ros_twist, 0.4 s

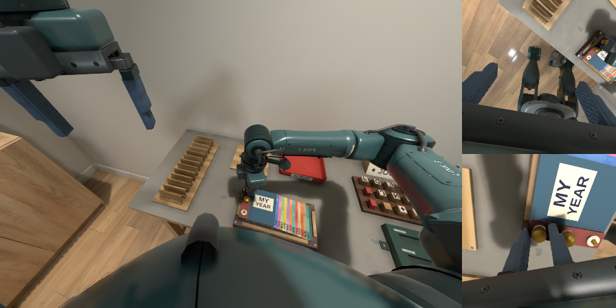R 369 -110 81, 0 0 -100, -100 0 0, 27. L 321 145 400, 0 0 -100, 0 -100 0, 110. Base. Head -8 47. Camera 109 -11 532, 68 -10 -73, -14 -99 0

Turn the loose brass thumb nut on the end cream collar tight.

right_twist: {linear: {x: 0.000, y: 0.001, z: -0.001}, angular: {x: 0.00, y: 0.00, z: 1.86}}
right_gripper: {position: 0.027}
left_twist: {linear: {x: 0.000, y: 0.000, z: 0.000}, angular: {x: 0.00, y: 0.00, z: 0.00}}
left_gripper: {position: 0.110}
cmd_vel: {linear: {x: 0.000, y: 0.000}, angular: {z: 0.000}}
head: {pan: 0.00, tilt: 0.00}
